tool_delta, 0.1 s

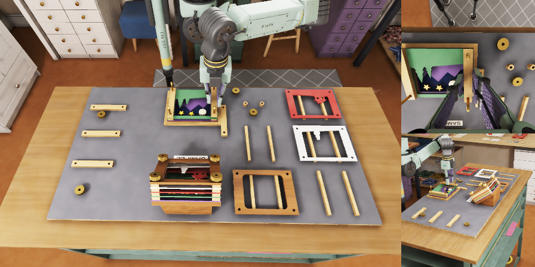R 32 582 494, 0 100 0, 100 0 -2, 17. Base. Camera 1508, -2 85 53, 100 2 0

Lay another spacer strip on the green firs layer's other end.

R500500505500500500494 B500500500
